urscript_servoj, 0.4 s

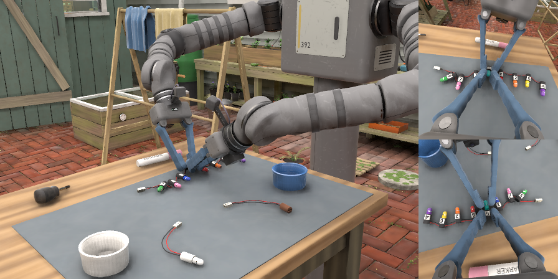R joints 73 33 -88 88 -101 59 -57, 588 -18 24, 10 58 -81, 99 -4 10, 13. L joints 68 38 -85 84 -72 50 -81, 587 21 35, 7 -81 -58, -100 -4 -5, 8. Camera 1171 809 413, -59 -74 -31, -78 63 -2
servoj([1.2819, 0.5821, -1.5285, 1.5402, -1.7653, 1.0338, -1.0013]) # right
rq_move(229) # right
servoj([1.1781, 0.6560, -1.4781, 1.4624, -1.2606, 0.8761, -1.4068]) # left
rq_move(238) # left

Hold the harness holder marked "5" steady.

servoj([1.2844, 0.5764, -1.5249, 1.5431, -1.7630, 1.0324, -0.9984]) # right
rq_move(255) # right
servoj([1.1727, 0.6392, -1.4837, 1.4564, -1.2674, 0.8630, -1.3970]) # left
rq_move(254) # left
